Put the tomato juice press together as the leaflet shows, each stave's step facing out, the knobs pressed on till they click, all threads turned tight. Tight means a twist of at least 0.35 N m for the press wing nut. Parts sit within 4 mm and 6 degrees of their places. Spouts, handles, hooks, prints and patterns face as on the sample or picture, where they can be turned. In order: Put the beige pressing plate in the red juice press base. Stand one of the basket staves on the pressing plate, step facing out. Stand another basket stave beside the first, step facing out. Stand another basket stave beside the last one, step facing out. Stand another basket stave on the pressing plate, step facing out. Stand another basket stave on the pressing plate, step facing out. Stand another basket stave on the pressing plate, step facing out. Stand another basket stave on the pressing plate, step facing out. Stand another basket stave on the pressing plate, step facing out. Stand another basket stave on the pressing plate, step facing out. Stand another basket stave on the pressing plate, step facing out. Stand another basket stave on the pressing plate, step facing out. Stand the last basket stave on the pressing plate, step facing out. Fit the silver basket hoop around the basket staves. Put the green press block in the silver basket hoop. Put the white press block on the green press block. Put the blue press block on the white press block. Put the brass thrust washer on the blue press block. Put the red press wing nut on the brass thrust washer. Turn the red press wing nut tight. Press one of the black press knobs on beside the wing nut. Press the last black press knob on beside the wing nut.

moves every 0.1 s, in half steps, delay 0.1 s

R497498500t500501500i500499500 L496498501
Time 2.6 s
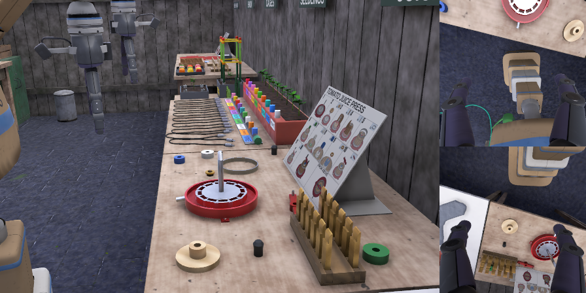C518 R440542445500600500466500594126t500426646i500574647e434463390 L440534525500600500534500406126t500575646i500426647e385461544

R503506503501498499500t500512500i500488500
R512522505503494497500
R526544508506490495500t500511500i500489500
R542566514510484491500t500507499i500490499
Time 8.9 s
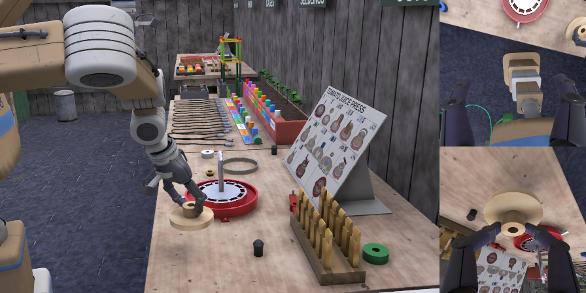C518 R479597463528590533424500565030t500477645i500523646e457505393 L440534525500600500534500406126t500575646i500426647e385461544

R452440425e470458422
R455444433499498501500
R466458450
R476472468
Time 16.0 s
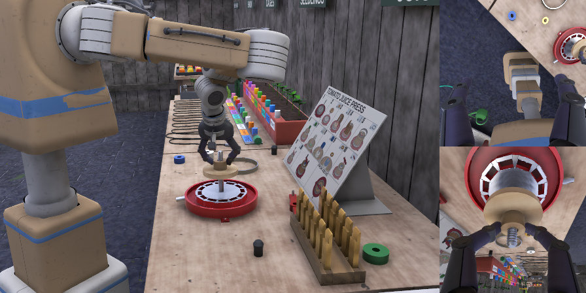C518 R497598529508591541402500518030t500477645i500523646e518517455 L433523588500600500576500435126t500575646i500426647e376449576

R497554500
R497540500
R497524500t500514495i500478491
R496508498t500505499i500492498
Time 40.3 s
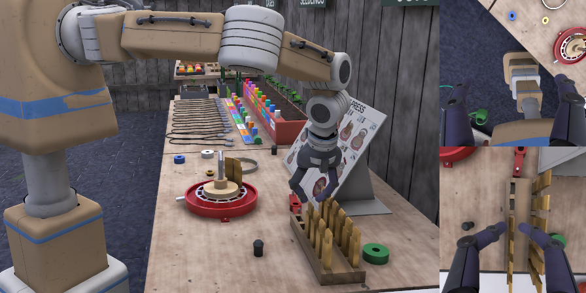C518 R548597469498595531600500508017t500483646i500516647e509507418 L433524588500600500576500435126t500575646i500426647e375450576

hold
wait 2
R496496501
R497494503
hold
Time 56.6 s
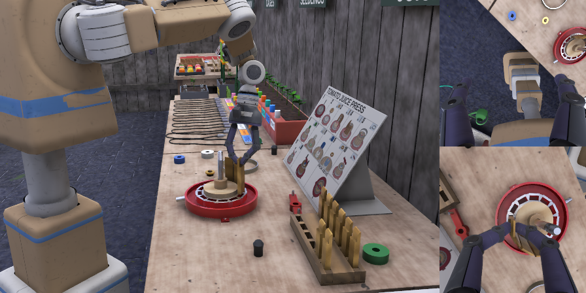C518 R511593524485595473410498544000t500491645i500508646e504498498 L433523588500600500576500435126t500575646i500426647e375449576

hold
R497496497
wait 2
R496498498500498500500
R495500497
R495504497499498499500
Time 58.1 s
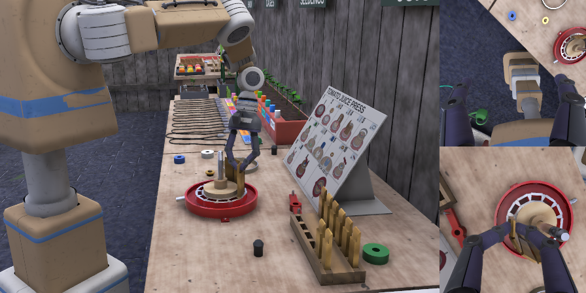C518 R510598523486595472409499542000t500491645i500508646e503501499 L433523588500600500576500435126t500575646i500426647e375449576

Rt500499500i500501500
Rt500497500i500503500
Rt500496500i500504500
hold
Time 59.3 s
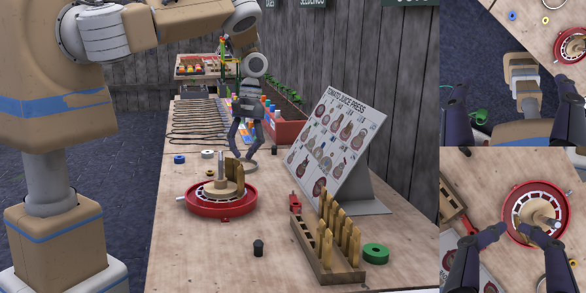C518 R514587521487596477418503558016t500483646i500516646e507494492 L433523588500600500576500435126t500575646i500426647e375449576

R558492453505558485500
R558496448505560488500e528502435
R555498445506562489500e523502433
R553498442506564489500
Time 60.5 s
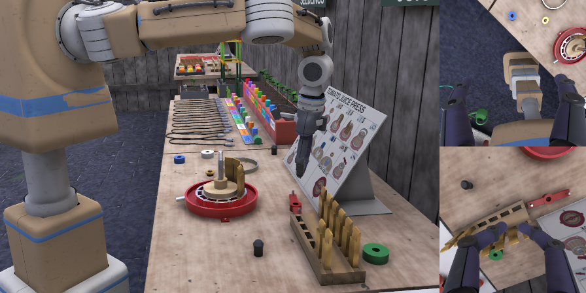C518 R546586483492599508544496590016t500483646i500516646e517498440 L433523588500600500576500435126t500575646i500426647e375449577

R514500420510562505500
R508500423510562508500
R503500419511562509500
R500502425511558509500
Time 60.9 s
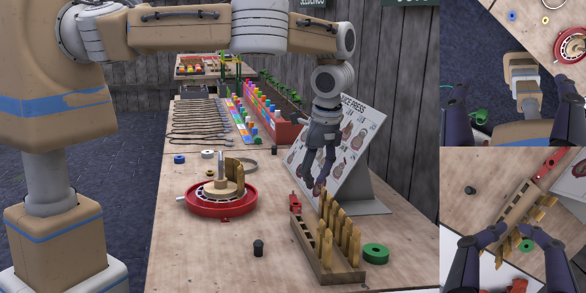C518 R550587466494598519580493559016t500483646i500516646e511502423 L433523588500600500576500435126t500575646i500426647e375449577

R498508429509556510500
R495522443509550510500
R494536457508544509500
R496538477505526506500
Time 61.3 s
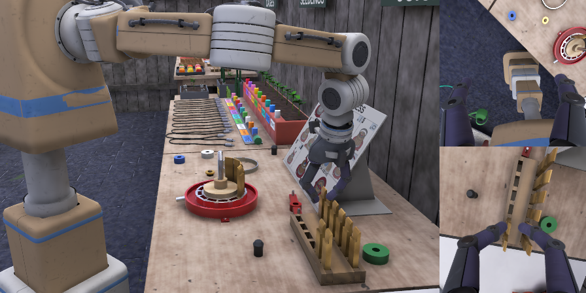C518 R550590452497596529598497520016t500483646i500516646e504506411 L433523588500600500576500435126t500575646i500426647e375449577

R496532490503510503500
R497518497
hold
hold
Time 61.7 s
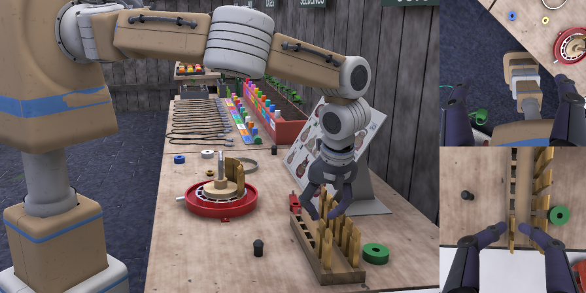C518 R550597448497595531600500508016t500483646i500516646e504507410 L433523588500600500576500435126t500575646i500426647e375449577

hold
hold
R496496501
R497496503
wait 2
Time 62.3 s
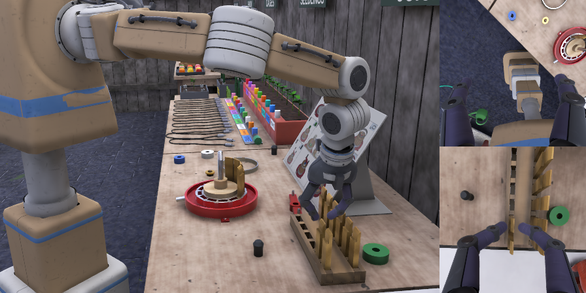C518 R550597449497595531600500508016t500483646i500516646e504507410 L433523588500600500576500435126t500575646i500426647e375449577

hold
R494506500
R494516500t500505500i500496501
R494522500499502499500
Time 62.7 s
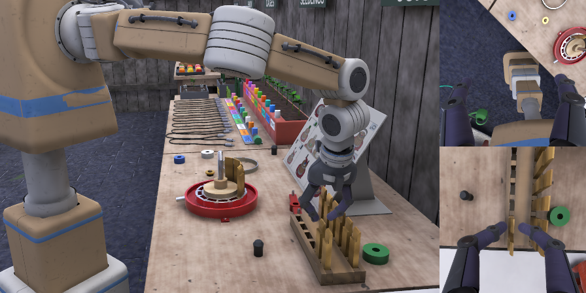C518 R550598449497595531600500508016t500483646i500516646e504507411 L433523588500600500576500435126t500575646i500426647e375449577

R494520500t500505500i500496500
R494510500t500505500i500494500
R497500500t500505500i500494500
Rt500505500
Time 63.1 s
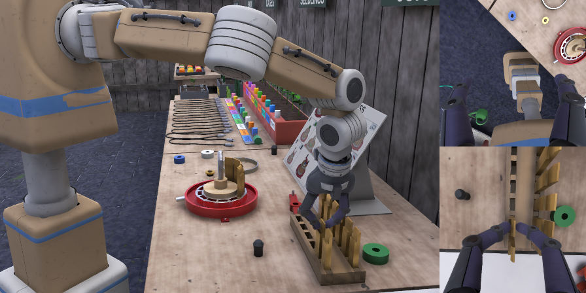C518 R549602449498595531600500507005t500490646i500511647e504508411 L433523588500600500576500435126t500575646i500426647e375449577

R497496500t500504498i500494497
Rt500512493i500482490
Rt500519489i500472483
R497494500t500520488i500470481
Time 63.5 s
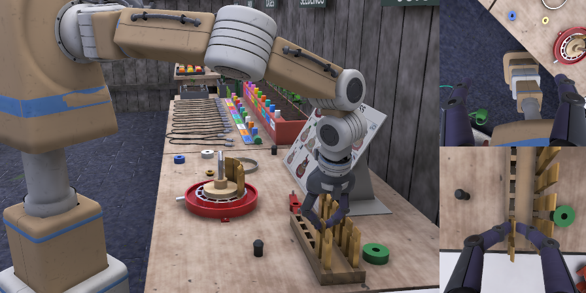C518 R550602449498595531600500507001t500492646i500509646e505508411 L433523588500600500576500435126t500575646i500426647e375449577

R497478500t500520489i500470482
R496460501500498500500
R495442507500490500500
R496434517500480500500
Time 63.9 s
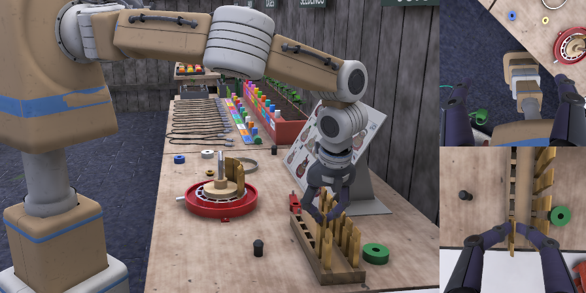C518 R549597449498595531600499509000t500492645i500509646e504507410 L433523588500600500576500435126t500575646i500426647e375449577

R497444532500470500500
R496456552500458500500
R490474573500448500500
R485488588500440500500
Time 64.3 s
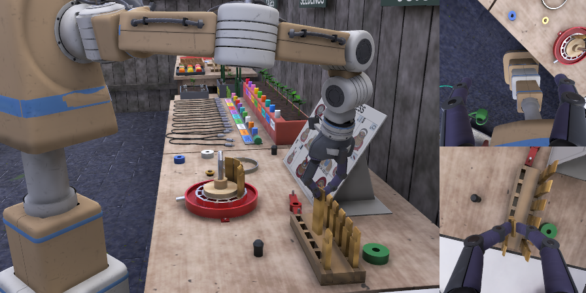C518 R549587458491595529594499534000t500492645i500509646e507505415 L433523588500600500576500435126t500575646i500426647e376449577

R476494596499434501500
R469494598500432500500e533484602
R460492596500432500500e529482598
R453492591501432499500
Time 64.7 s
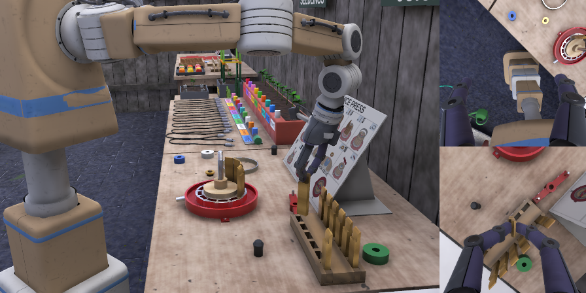C518 R544586478477595521566499575000t500492645i500509646e515502433 L434524588500600500576500435126t500575646i500426647e375449577

R443494583500434500500
R435494580500432500500e507478585
R428494573501434501500
R421492565501434501500
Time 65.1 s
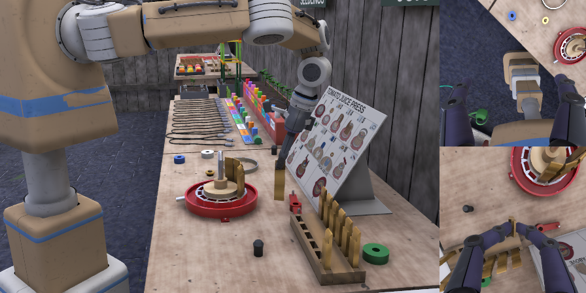C518 R532585496470595507521499598000t500492645i500509646e518498452 L433524588500600500576500435126t500575646i500426647e375449577

R415494561503434500500
R412496555503434500500
R421502541500442500500
R432512532500448500500
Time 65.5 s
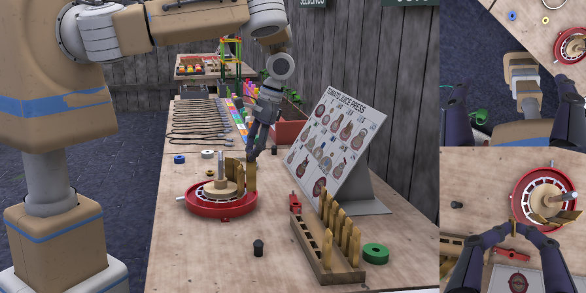C518 R515585509470595493472498596000t500492645i500509646e517496466 L433523588500600500576500435126t500575646i500426647e375449576

R451526523501456501500
R466534519501464501500
R483528523500480500500
R494516527e486506542
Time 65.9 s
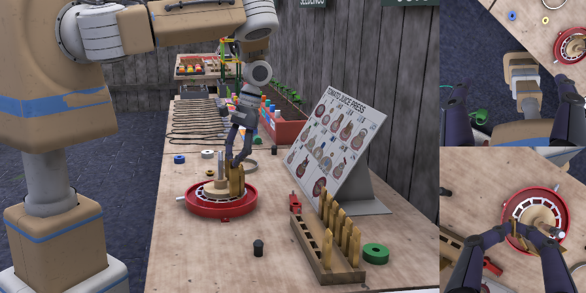C518 R506591514473595484444498583000t500492645i500509646e515498477 L433523588500600500576500435126t500575646i500426647e376449576

R498508518
hold
hold
hold
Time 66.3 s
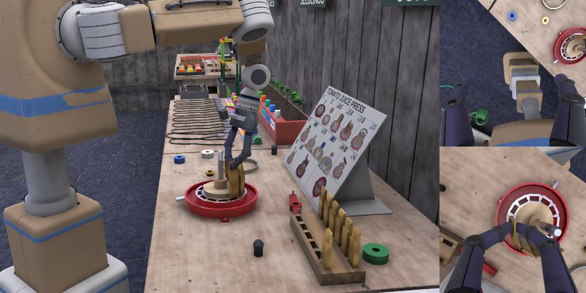C518 R506594517473595484444498583000t500492645i500509646e513499483 L433523588500600500576500435126t500575646i500426647e376449576

hold
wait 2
R497498497501502501500
R497502497
R499506499501502501500
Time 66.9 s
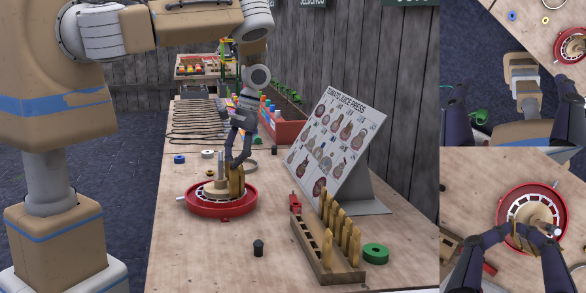C518 R506594517473595485444498583000t500492645i500509646e513499482 L433523588500600500576500435126t500575646i500426647e375449576

R497508500
R496508498
R496508498
R497508500
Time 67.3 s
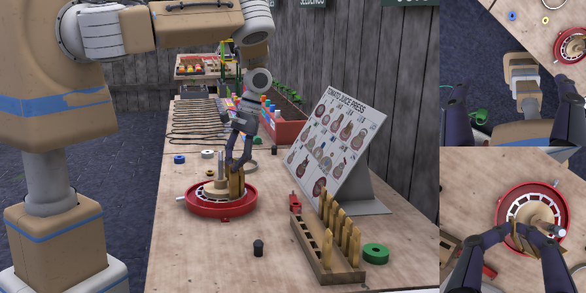C518 R506596517472595485445497583000t500492645i500509646e513500482 L433523588500600500576500435126t500575646i500426647e375449576

R497508500
R496508498t500514493i500478489
R496506498t500504498i500493497
Rt500499500i500501500
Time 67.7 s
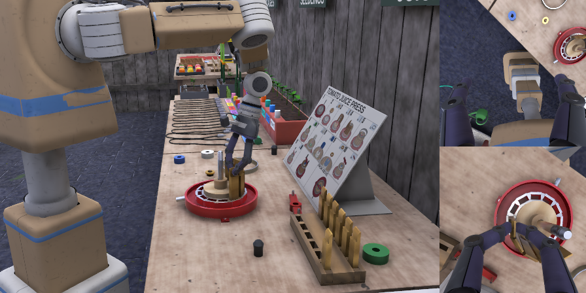C518 R506598517472595485445497583000t500492645i500509646e513502482 L433523588500600500576500435126t500575646i500426647e375449576

R497498500t500497500i500503500
Rt500495500i500505500
hold
hold
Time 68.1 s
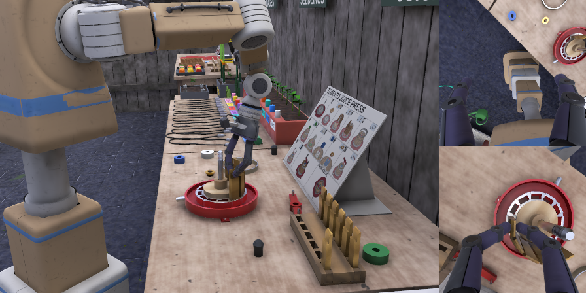C518 R506599517472595485445497583007t500489646i500512646e513502483 L433523588500600500576500435126t500575646i500426647e375449576

Rt500498500
Rt500498500
R497498497
R496498496
hold
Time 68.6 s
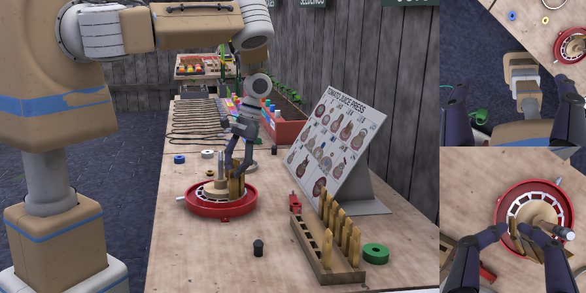C518 R506599517472595485445497583014t500484646i500515647e513503482 L433523588500600500576500435126t500575646i500426647e375449576

hold
R497492500
R497478500
R497462497499502499500t500499500i500501500
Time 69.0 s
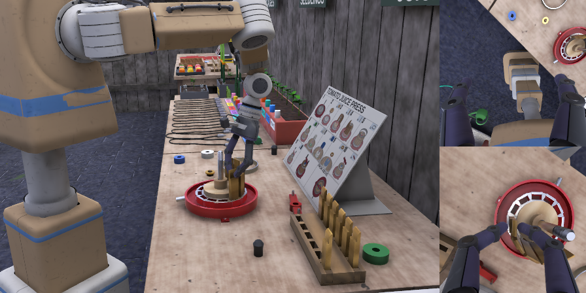C518 R506598517472595485445497583014t500484646i500515647e513502482 L433523588500600500576500435126t500575646i500426647e375449576

R505450493499512496500
R516444488499522496500
R531452478499532493500i500501500
R546468467498540491500
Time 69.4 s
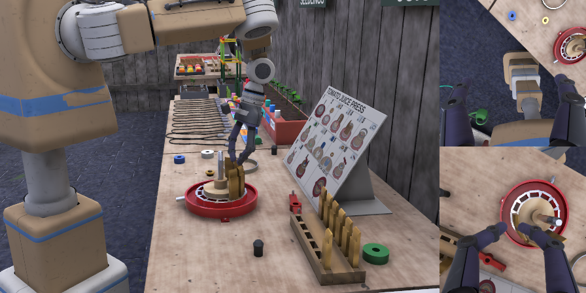C518 R509588515473596488455499589016t500483646i500516647e514497477 L433523588500600500576500435126t500575646i500426647e375449576

R561484454499548490500
R573494440499556490500
R577498428499562490500e510500427
R576498420499566490500
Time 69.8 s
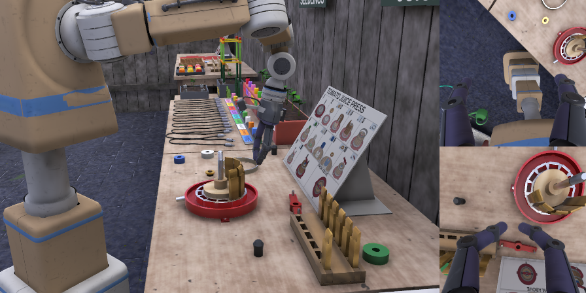C518 R524586504477597497492501600016t500483646i500516647e517496464 L434523588500600500576500435126t500575646i500426647e376449576

R570496416502566490500
R561498413502564493500
R554498408503564495500
R548498403503564497500
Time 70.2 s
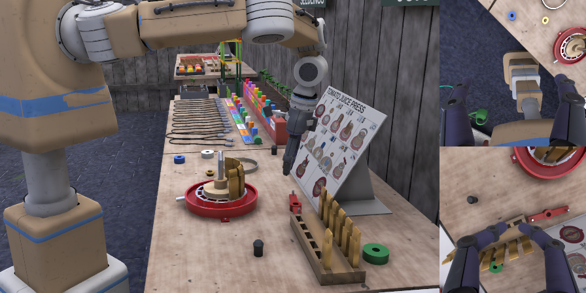C518 R539586486483598508541499591016t500483646i500516647e518497444 L433523588500600500576500435126t500575646i500426647e375449577

R539498397504566499500
R533498393506566500500
R524498392507564502500
R517498393508564503500
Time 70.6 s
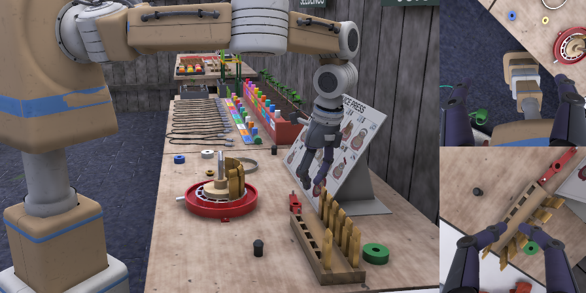C518 R548586463490598519580497560016t500483646i500516647e512502425 L433523588500600500576500435126t500575646i500426647e375449577

R508502404508558506500
R503508417507550507500
R499522436505544506500
R497534452505538503500
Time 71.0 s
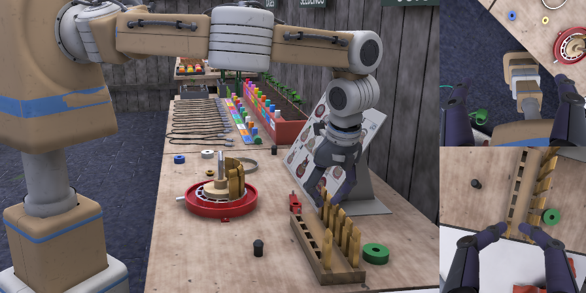C518 R551588444495596528597498522016t500483646i500516647e505506411 L433523588500600500576500435126t500575646i500426647e375449577

R496538471504522502500
R496534487501508501500
R497518497500502500500
R496504501
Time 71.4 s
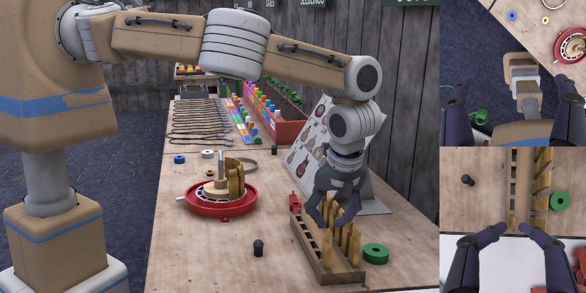C518 R550597438497595531600500508016t500483646i500516647e502508408 L433523588500600500576500435126t500575646i500426647e375449577

hold
hold
hold
hold
R499494501
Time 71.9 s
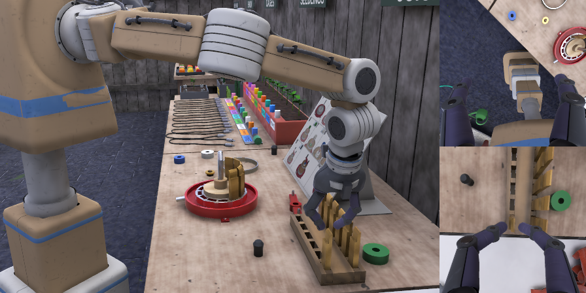C518 R550597438498595531600500508016t500483646i500516647e502508408 L433523588500600500576500435126t500575646i500426647e375449577

hold
hold
hold
R496508501
R496518501t500504500i500495500
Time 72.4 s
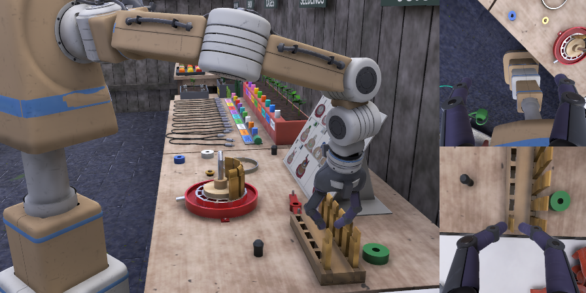C518 R551597439498595531600500508016t500483646i500516647e502508408 L433523588500600500576500435126t500575646i500426647e375449577

R496522501
R497520500t500504500i500495500
R496512498t500504500i500495500
Rt500504500i500495500
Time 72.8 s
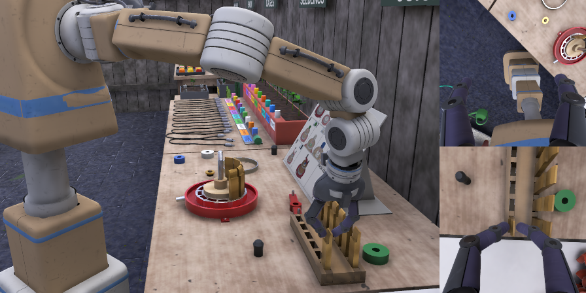C518 R551602439497595531600500508009t500487646i500512647e503508410 L433523588500600500576500435126t500575646i500426647e375449577

Rt500504500i500495500
R496494501t500502499i500495498
Rt500510495i500483491
Rt500517491i500473484
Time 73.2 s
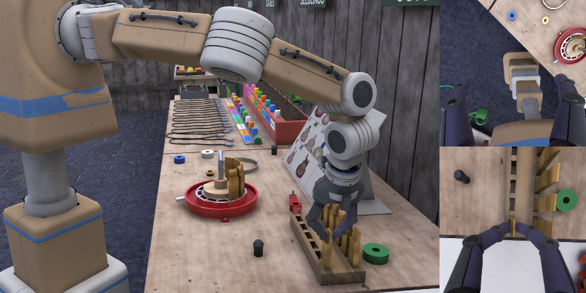C518 R550602439498595531600500508004t500490646i500510647e503508410 L433523588500600500576500435126t500575646i500426647e375449577

R497494500t500520489i500471482
R497480500
R496462501
R491446502500496500500
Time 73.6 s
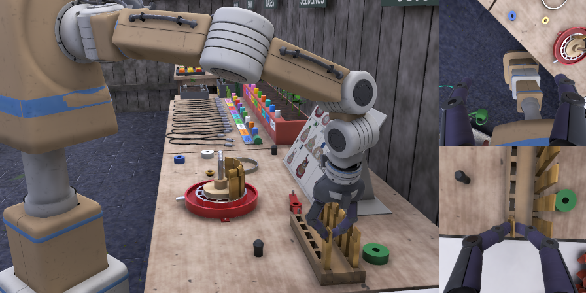C518 R551601439498595531600500508000t500491645i500508646e503508409 L433523588500600500576500435126t500575646i500426647e375449577

R486436505500490500500
R472442514500482500500
R459454523500474500500
R442472534499468501500
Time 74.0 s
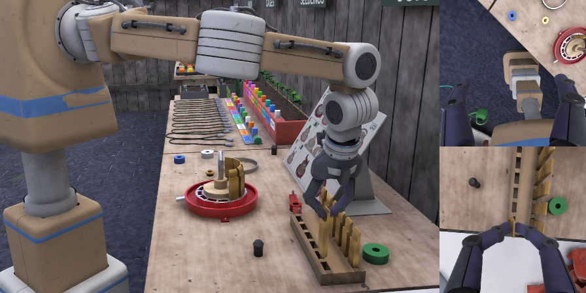C518 R548590440496595531599499515000t500491645i500508646e500507406 L433523588500600500576500435126t500575646i500426647e375449577

R425486546499462501500
R414494554501458501500
R408494562501454501500
R404494567501452501500
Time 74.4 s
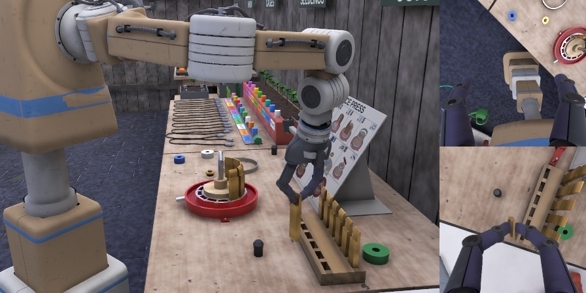C518 R533586449488595528591499541000t500491645i500508646e497508403 L433523588500600500576500435126t500575646i500426647e376449577

R404494570501452501500
R407494573501450501500
R411494577501450501500
R418496582501452501500
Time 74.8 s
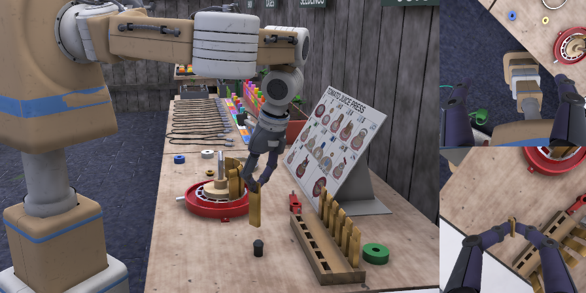C518 R514585464480596522570499571000t500491645i500508646e500507406 L433523588500600500576500435126t500575646i500426647e376449577

R420496588503452503500
R431494594503452503500
R439494600501452501500
R459494601501454501500e545480631
